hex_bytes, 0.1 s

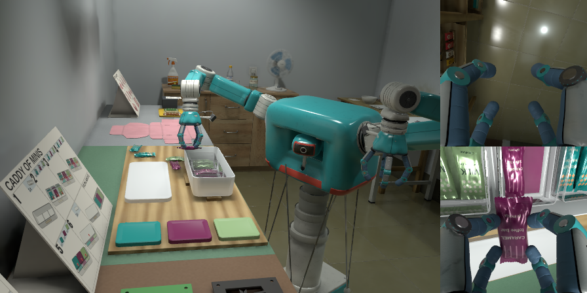R -94 407 1309, 3 96 -27, -59 -20 -78, 45, tips 0 -29 122, 29 0 122, 0 30 123, -30 0 122. L 441 333 864, 0 100 0, 36 0 93, 57, tips 0 35 123, 35 0 123, 0 -35 123, -35 0 123. Base. Camera 1323, 2 30 95, 100 -5 0

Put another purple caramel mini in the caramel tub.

9227E78917CB8407E6C228008008008008008008008008008008008008008008008008008008D3800800800800800800800800800800800800800800800
